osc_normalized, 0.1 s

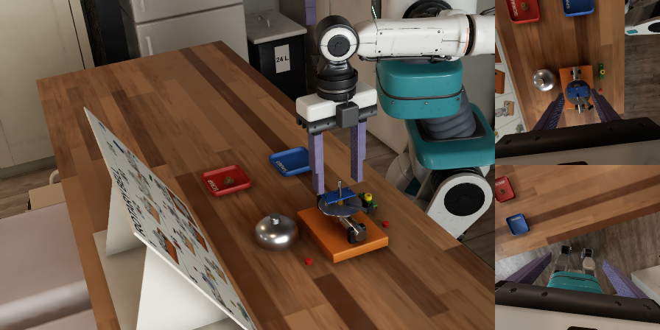R 304 19 1166, 0 0 -100, 0 -100 0, 128. L 271 576 1027, 1 0 -100, -89 -45 -1, 66. Base. Camera 310 1528 1616, 11 -86 -50, -99 -7 -9

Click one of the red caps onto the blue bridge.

[0.000, 0.000, 0.000, 0.000, 0.000, 0.000, -1.00, 0.028, 0.049, 0.063, -0.005, 0.002, 0.112, 0.60, 0.000, 0.000, 0.000]
